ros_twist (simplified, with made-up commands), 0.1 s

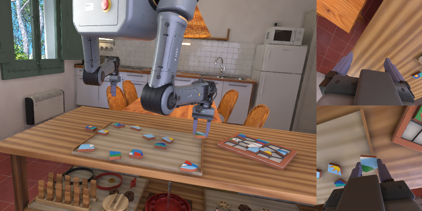R 334 -218 74, 0 0 -100, 42 -91 0, 47. L 389 495 133, 0 0 -100, -57 -82 0, 94. Base. Camera -558 -682 423, 75 62 -23, 65 -76 7

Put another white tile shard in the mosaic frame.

right_twist: {linear: {x: 0.064, y: -0.057, z: 0.000}, angular: {x: 0.01, y: 0.00, z: -0.75}}
right_gripper: {position: 0.043}
left_twist: {linear: {x: 0.000, y: 0.000, z: 0.000}, angular: {x: 0.00, y: 0.00, z: 0.00}}
left_gripper: {position: 0.094}
cmd_vel: {linear: {x: 0.000, y: 0.000}, angular: {z: 0.00}}
